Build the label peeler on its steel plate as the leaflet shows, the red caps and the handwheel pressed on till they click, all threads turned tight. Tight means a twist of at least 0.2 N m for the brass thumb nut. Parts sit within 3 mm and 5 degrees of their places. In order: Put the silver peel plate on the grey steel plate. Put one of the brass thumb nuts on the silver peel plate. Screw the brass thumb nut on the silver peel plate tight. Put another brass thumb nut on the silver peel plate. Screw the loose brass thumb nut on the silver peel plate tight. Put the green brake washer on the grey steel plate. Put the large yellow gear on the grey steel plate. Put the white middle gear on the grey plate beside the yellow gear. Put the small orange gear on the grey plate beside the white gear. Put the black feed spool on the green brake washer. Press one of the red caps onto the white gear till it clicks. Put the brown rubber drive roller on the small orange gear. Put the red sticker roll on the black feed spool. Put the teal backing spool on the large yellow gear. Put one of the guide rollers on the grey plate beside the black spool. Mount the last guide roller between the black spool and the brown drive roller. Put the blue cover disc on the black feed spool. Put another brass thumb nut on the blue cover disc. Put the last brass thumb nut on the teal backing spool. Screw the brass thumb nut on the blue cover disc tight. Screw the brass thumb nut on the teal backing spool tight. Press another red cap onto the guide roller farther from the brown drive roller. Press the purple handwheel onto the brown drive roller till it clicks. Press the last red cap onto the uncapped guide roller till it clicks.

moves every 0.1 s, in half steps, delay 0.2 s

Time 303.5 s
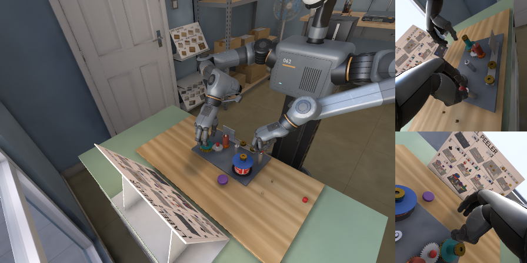C539 R502629400500600501440501420045t517516623i526577624m506578624r487540566e504597509 L554638390498600500600502498006t517465623i524442625m506443624r486457556e658552366

L502518500
L502518500
L502514500t501481493i499510496m500508497
L502508500t502480492i499510496
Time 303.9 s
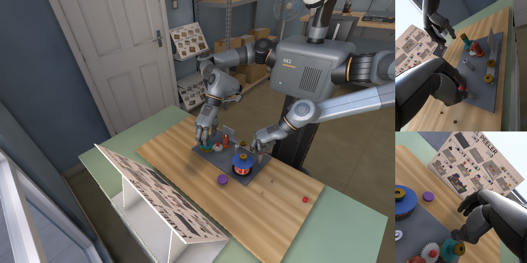C539 R502629400500600500440500420045t517516623i526577624m506578624r487540566e504596509 L554641390497600500600503498006t517465623i524443625m506443623r486457556e657554365

L502500500t502479492m500509497
L502494500i499510496
L500490500i499511496
L500490500
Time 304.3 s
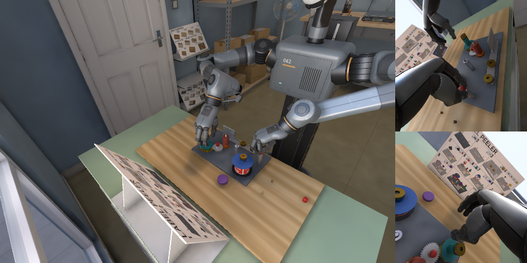C539 R502630400500600501440501420045t517516623i526577624m506578624r487540566e504597509 L554641390497600500600503498005t517465623i524443624m506443624r486457556e657554365

Lt502482493i499511496
Lt502483494i499510496m500509496
Lt501484494
R502500498500498500500t500497500i500503500m500502500 Lt501488496i499507497m500506497
R507508488500490500500t500495500i500505500m500504500 Lt500496499i500502499m500502499
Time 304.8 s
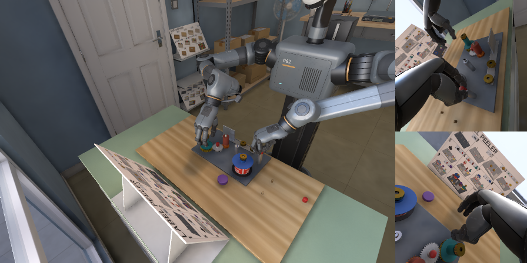C539 R502629400500600501440501420045t517516623i526577624m506578624r487540566e504597509 L554640390498600501600502498006t517465623i524442625m506442625r486457556e657553365

R512516473500482500500e501502482 L500494500500502500500t500501500i500499500m500499500
R517524457500472500500e502506472 Li500499500m500499500
R521528447498466500500e504510464 Lt500501500i500498500m500498500
R525534442500464500500 Lt500501500i500498500m500498500
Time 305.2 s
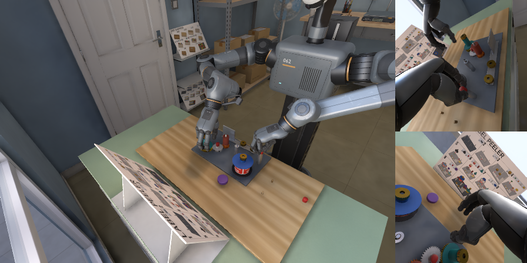C539 R503632396500600501448501414053t517512623i527582624m506581624r487540566e504597507 L554639390498600500600502497010t517467623i525441625m506441625r486457556e657553365

R523534443500462500500 L502496500t500505500i501493500m500494500r500501502
R523534443498462500500 L502478500t500506500i501494500r500501505e505480510
R523532443498462500500 L502460498500498500500t500502500i500498500m500498500r500502507e511468515
R523530445498464500500 L511462487t500505500i500496500m500496500r500502506
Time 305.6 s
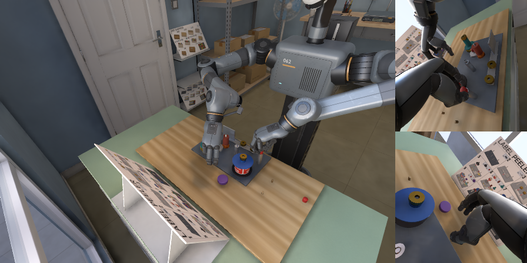C539 R508639383501600501474501403054t517511623i527582624m506582624r487540566e506599497 L554638389498600501600502497017t517470623i525437625m506437625r487458557e657552365

R521530449498466500500 L524480469t500503500r500501505
R518524459498474500500 L539506444r500500504
R512514473500484500500 L552528423500500498500e554520501
R505506488500492500500 L557538416e556530499
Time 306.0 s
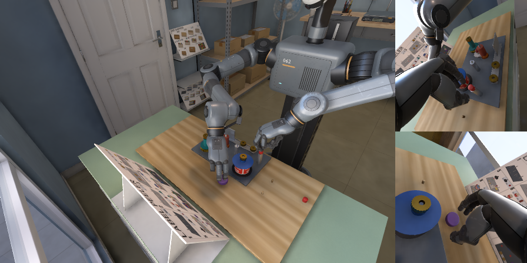C539 R513646372500600500500500400054t517511623i527582624m506582624r487540566e509601486 L557632385497600500600503498026t517475623i525432625m506432625r487460565e662548368

L557540416500500498500e552536499
L557540416
L557540416500500498500
R500500500 L557538416
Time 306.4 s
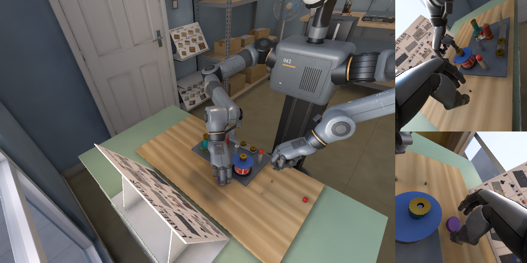C539 R514647369500600501506501400054t517511623i527582624m506582624r487540566e510602482 L570640367498600501600502498027t517475623i525431625m506432625r487460567e674554368

L554536423498500498500
L541528441
L526518462
L511508481500500498500
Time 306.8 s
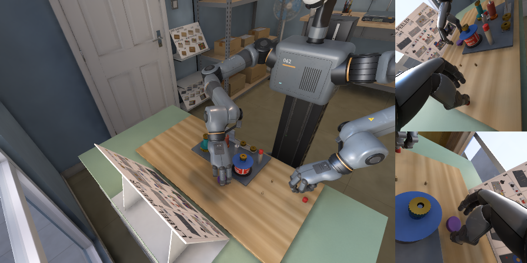C539 R514647369500600500506500400054t517511623i527582624m506582624r487540566e510602483 L582649349499600501600501498027t517475623i525431625m506432625r487460567e681558369

hold
L500498500
hold
R500502500
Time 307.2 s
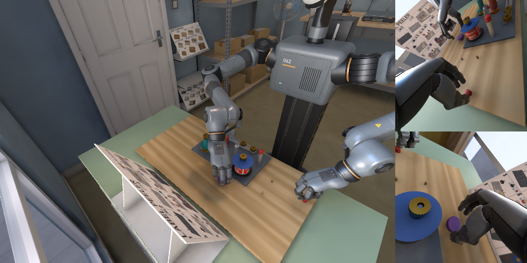C539 R514647369500600500506500400054t517511623i527582624m506582624r487540566e510602483 L584650346500600501600500498027t517475623i525431625m506432625r487460567e681559369

R500516500
R500530502t500504500i500497500m500497500
R500532502t500510500i499491500m500492500
R500526500t500513500i499488500m500488500
